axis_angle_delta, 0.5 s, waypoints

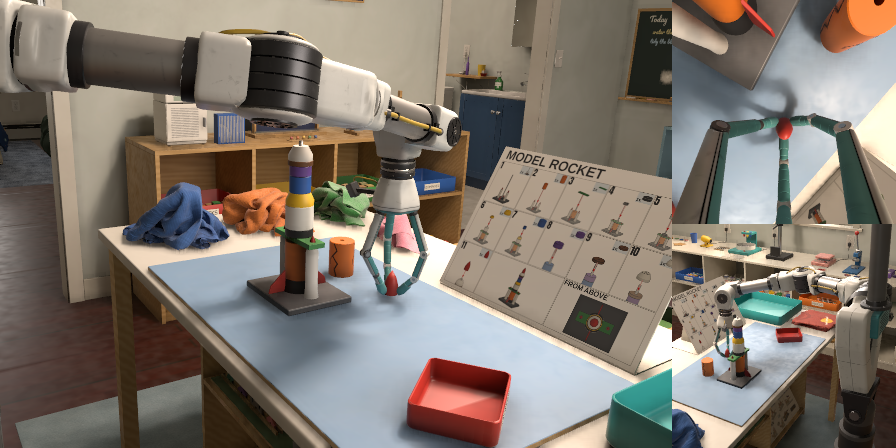R 701 -242 33, 0 0 -100, 100 1 0, 21, tips 0 -16 199, 14 8 199, -15 9 199. Camera -2 -1073 456, 55 79 -27, 83 -56 4

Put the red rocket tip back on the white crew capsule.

position: -3.2 2.3 20.9; rotation: 0.03 0.02 1.00 11.2; gripper: 0.6; thumb: 0.0 0.9 -0.3; index: -1.4 -0.8 -0.5; middle: 1.4 -0.7 -0.5
